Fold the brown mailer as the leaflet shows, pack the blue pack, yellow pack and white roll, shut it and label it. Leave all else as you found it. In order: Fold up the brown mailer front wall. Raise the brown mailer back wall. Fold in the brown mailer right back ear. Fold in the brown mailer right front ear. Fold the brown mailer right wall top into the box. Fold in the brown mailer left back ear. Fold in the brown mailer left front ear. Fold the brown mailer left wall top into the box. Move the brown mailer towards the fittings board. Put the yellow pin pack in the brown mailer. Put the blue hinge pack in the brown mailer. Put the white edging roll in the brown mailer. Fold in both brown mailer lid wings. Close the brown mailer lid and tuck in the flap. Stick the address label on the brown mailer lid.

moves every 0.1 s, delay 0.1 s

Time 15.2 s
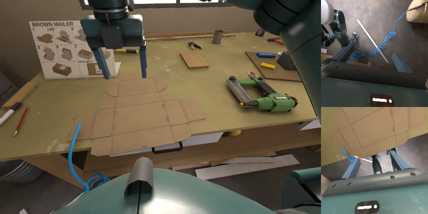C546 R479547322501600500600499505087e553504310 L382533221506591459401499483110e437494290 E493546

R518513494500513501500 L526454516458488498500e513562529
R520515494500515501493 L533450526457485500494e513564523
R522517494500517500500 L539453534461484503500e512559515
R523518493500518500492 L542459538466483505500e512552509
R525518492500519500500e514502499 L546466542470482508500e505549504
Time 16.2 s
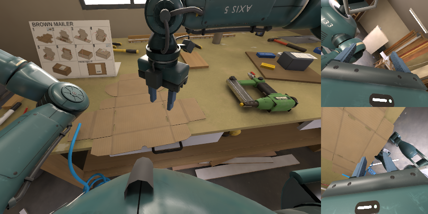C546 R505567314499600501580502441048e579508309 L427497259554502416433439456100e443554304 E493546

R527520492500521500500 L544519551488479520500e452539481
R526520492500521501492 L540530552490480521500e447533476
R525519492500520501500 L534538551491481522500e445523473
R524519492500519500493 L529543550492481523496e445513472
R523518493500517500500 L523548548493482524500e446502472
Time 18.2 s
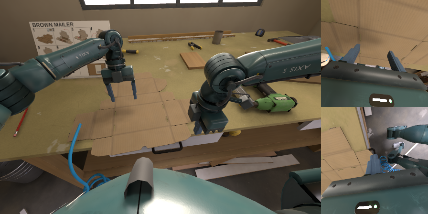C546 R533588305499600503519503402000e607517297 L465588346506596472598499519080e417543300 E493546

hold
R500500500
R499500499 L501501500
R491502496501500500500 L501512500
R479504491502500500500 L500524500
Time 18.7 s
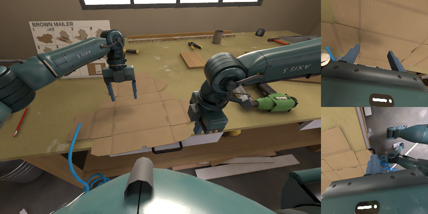C546 R532588305499600503519503402000e606517297 L465589347505596473598500519080e418541301 E493546

R464507485503500500500 L499531500
R454511480505500501500 L500531500
R450514478507500502500 L500528500
R452517480508500502500e430496521 L500523500
R464522487509500502500 L500513500
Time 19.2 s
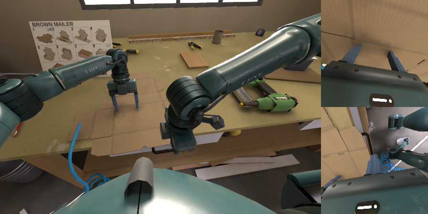C546 R510594296498599513519513403000e583514310 L465603347505596473598500519079e418548300 E493546

R479528495510501502500 L500513500
R491533503512501503500
R497534506512500503500 L500513500499500500500
R499522505508500502500
hold
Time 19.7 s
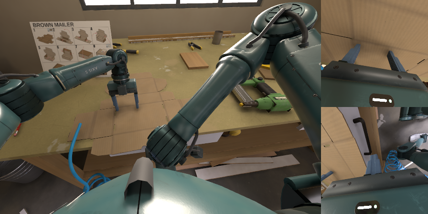C546 R502609294494594532518533407000e559520317 L465603347506596473598500519079e418549301 E493546

R500501502
hold
R500500502
R498500507501499500500
R496500513
R496500516502500500500
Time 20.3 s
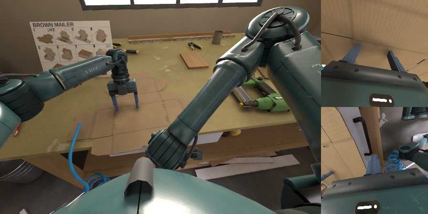C546 R501610295493594534518535408000e558521317 L465603347506596473598500519079e419549301 E493546

R496499516
R497497511
R499494505e503492498
R500490503498500501500e506489496
R499487503497500501500e513490498
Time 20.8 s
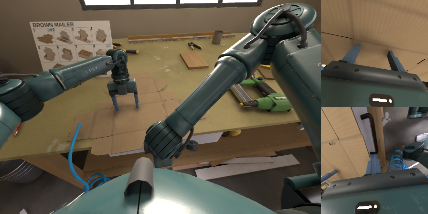C546 R500608301493593536518537409000e559520316 L465603347506596473598500519079e418549301 E493546

R499485505494499502500e520491497
R499483507491499504500
R499479512488499505500 L500514499
R498477517485499506500
R497477524484499507500
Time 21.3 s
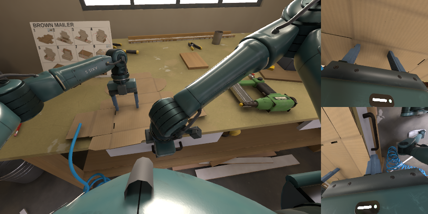C546 R500600302489597522518524405000e571516314 L465603348506596474598499520079e418549301 E493546

R497479530485499508500
R501485534488499506500
R505491535491499502500
R502497536
R499505536
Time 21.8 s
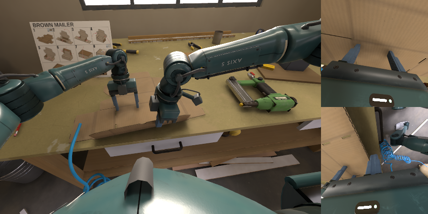C546 R500591316479598497519501402000e585520311 L465603348506597475598499521079e418549301 E493546

R496513534500501500500
R496520531
R497526524e489512506
R498528516
R500527510
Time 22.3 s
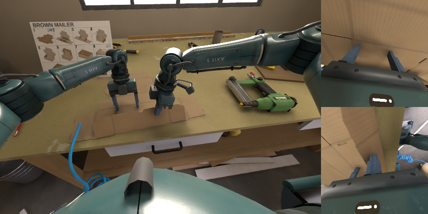C546 R499596331479598496519500402000e581525314 L465603348506597475598499521080e418549301 E493546

R500528508
R501528507
hold
hold
hold
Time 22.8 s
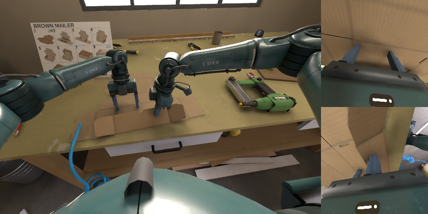C546 R498599334478598497519501402000e580527316 L465603349506597476598499520080e418549302 E493546

hold
hold
hold
hold
hold
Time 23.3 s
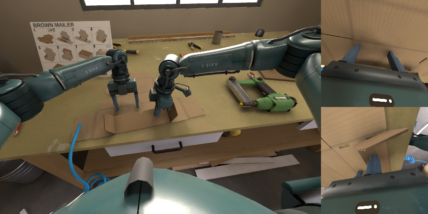C546 R498601335478598497519502402000e580528315 L465603348506597475598499520080e418549301 E493546

hold
hold
hold
hold
hold
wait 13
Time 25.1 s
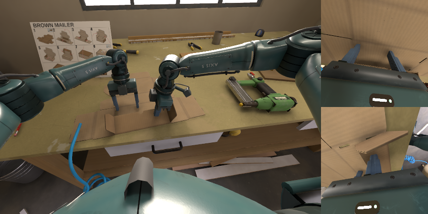C546 R498601335478598498519502402000e580528315 L465603348506597475598499520080e418549301 E493546

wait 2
R502513500
R503505498
R503495495
R504481489
R504469484499500499510
R503463482499500499507
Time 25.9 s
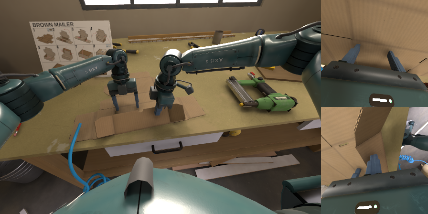C546 R499595331479598497519501402000e581525314 L465603348506596474598500520080e418549301 E493546

R501464481499500497535e502476493
R493475482500500488500e475472499
R485487484500499480531e451474504
R487495490500499484500
R495499497
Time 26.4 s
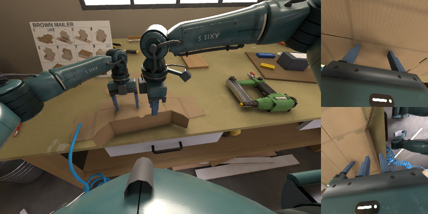C546 R496581322498600497519497402032e573513313 L465603348506596474598499520080e419549301 E493546

hold
R499501501
hold
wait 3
R500502502
R500503503
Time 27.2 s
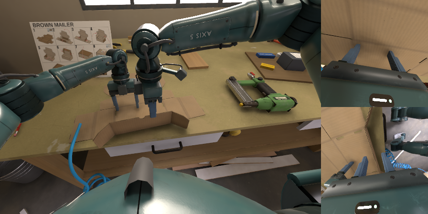C546 R495581321500600497519497402040e569511313 L465603348506596474598500520080e418549301 E493546

hold
hold
hold
R500511501 L497503498
R501523502502499500500 L495491500
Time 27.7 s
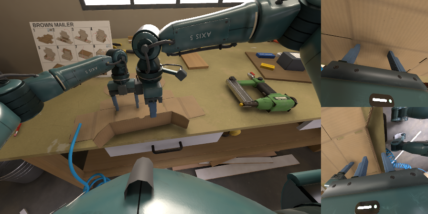C546 R495581322500600497519497402040e569512313 L465603348506596474598500520080e418549301 E493546

R503533503503497500500 L492474502
R504536503504497501496 L490459504
R503529502503498501500 L487459505500500499500
R501517501502499500463 L483464506500500497500
R500507500501499500500 L476465506501499492500
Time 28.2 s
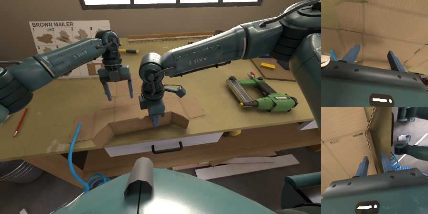C546 R497597322499600502523502403032e569518315 L460587349507596473598499519080e417542300 E493546

L470464507501498488500
R500501500 L465464508502498483500
R501501500 L464466508502498480500
R504501500 L465469507503498478500
R509501501500502500500 L469472507503497477500
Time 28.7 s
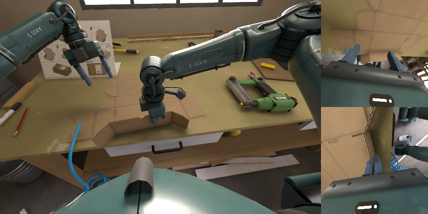C546 R497598322499600503524503403003e569519315 L443568353535591477593470522080e406536295 E493546

R520500501501504500500 L476478506503497477500
R531500501501506500500e528494492 L483484506503498478500
R538500500501507500500 L493492505503498479500
R538500499501507500500 L501499504503498479500
R527498497501505501500 L504506503503497477500
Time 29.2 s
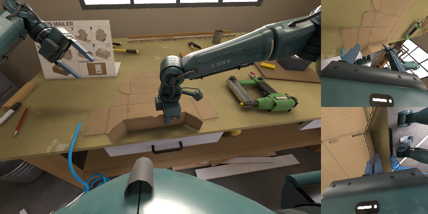C546 R511597323499600505515505401003e580517312 L433558356570570484571433522080e401537292 E493546

R513494495500503502500 L504510502503497475500
R497482491497501505500 L504514502503497475500
R485470487494500508500 L504517503503497476500
R479464485494499510500 L504520502502498479500
R478465484496499510500 L503523501502498482500
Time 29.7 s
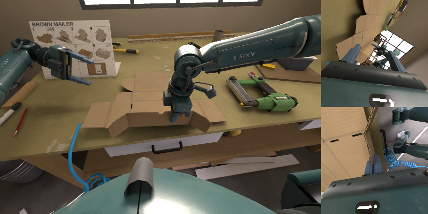C546 R512588318491600500511501401003e590515307 L435565357594533492534408521080e398552289 E493546

R483472487498500508500e503490495 L504526501502499488500
R489481491500501506500 L504528501501500494500
R494491496500500504500 L504525501500500498500
R498498499 L504519500
L502510500500500500500
